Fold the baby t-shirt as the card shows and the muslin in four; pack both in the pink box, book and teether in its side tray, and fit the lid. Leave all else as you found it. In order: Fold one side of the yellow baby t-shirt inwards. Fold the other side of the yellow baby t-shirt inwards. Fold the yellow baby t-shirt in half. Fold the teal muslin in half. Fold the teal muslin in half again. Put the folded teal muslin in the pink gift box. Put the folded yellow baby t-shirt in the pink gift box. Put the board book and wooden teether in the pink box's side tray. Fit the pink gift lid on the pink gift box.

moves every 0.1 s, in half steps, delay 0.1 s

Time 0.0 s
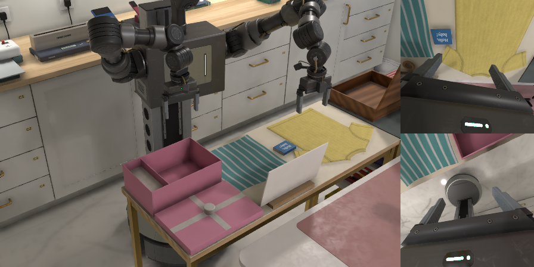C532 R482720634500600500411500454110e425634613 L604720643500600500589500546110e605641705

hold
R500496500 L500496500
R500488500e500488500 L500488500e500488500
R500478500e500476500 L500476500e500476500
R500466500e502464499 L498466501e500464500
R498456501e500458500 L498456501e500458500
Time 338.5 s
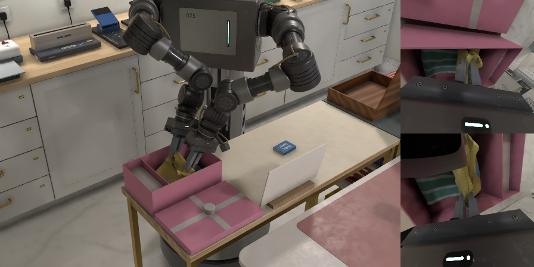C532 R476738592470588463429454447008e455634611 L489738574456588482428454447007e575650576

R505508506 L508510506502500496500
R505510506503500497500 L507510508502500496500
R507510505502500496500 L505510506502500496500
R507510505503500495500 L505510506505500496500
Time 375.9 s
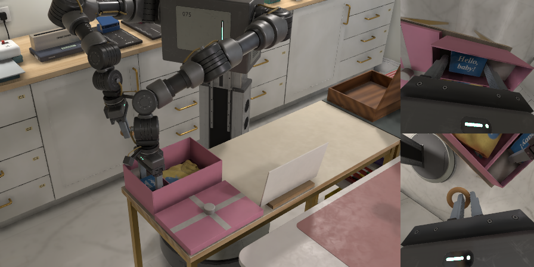C532 R437722601521598500502500400015e388623644 L460742558500600500439500579081e509649590

hold
hold
L500500500
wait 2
L500490500
L500480500
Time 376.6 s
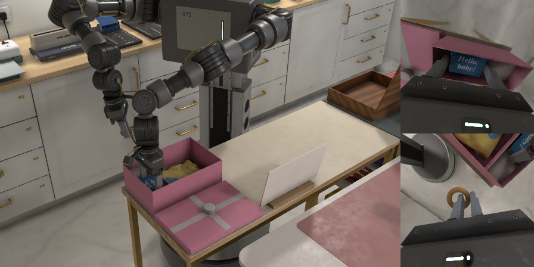C532 R437722601521598500502500400015e388623644 L460742558500600500439500579081e508649590

L500468500
L500462500
L500454500499502498500
L502452499
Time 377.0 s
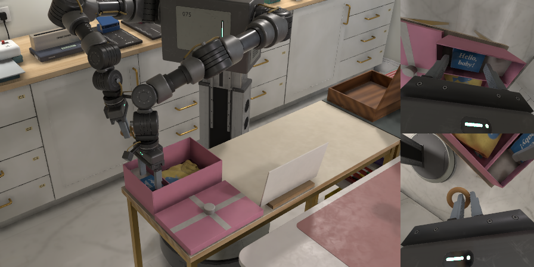C532 R437722601521598500502500400015e388623644 L459737558500600500439500579081e509645589

L513450491
L527452479
L541458471
L546468468
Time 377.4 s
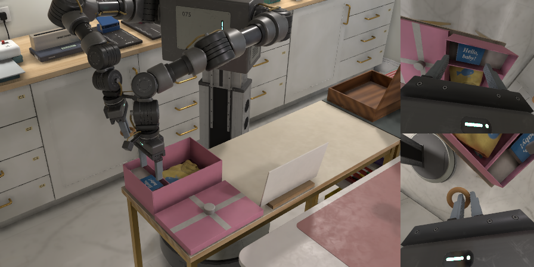C532 R437722601521598500502500400015e388624644 L462727556501600499440501580081e512638587

R502500493500496500500 L551476467
R502500487500492500500 L552482469
R504500480500488500500 L556486470
R508500475500484500500 L559488471
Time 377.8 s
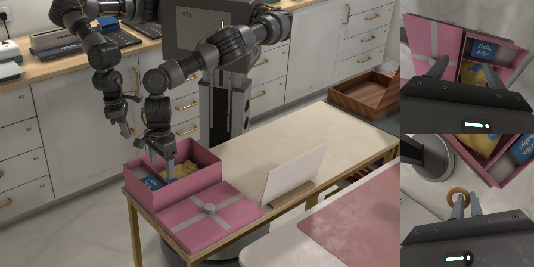C532 R437722600521598501505500400015e390624643 L471721549501600500440501580081e521633582

R511500467500480500500 L562492471
R513500463500476500500 L561494469
R513502460498476501500 L559498471
R516502460498476501500 L556500470
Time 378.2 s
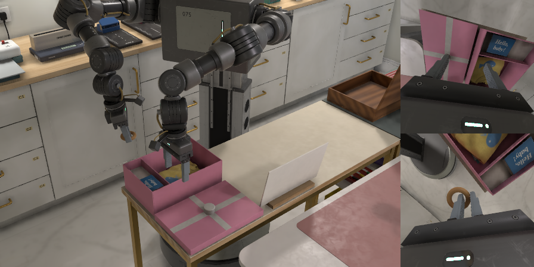C532 R439722594521598504518500402015e396624639 L483720543500600500440501580081e531630578

R517502459498476501500 L553504473
R519502457500476500500 L552506474
R519504457500476500500 L544508478
R522508455498474501500 L538508480
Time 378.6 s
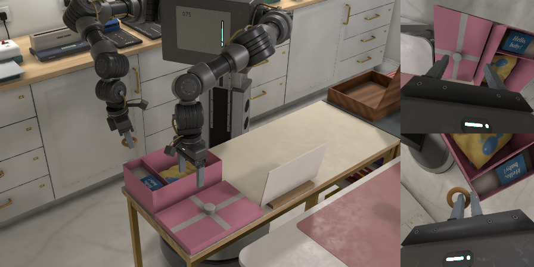C532 R442722585520598507535500406015e405625632 L494720537500600500440501580081e540629575

R523516456498474501500 L528508487
R525520455500476500500e568534468 L521506490
R523522459500478500500e565544471 L512502495
R521520463500482500500e561542476 L503500497
